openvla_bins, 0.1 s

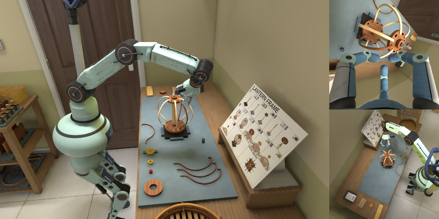R 108 -62 1156, -24 42 87, 2 -90 44, 23, tips 0 -19 132, 17 9 132, -17 10 133. Base. Camera 851, -5 -85 -52

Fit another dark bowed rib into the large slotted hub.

128 128 128 128 128 128 41 128 128 128 128 128 128 128 128 128 145 128 128
